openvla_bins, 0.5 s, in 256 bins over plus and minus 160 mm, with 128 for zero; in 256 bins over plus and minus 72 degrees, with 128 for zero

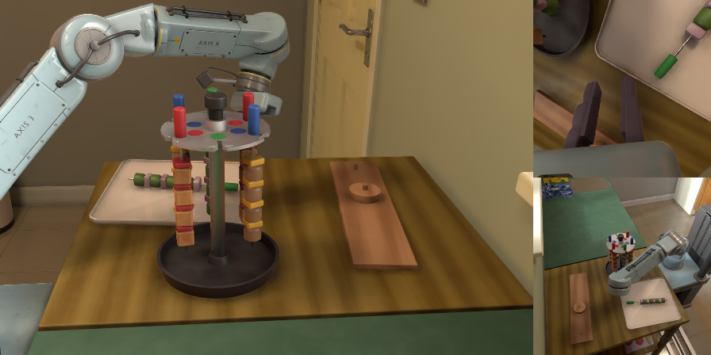R -54 -70 1053, -27 96 -3, -59 -14 80, 23. Base. Camera 510, 2 -91 -42

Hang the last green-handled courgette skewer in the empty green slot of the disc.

126 147 159 138 152 157 80 128 128 128
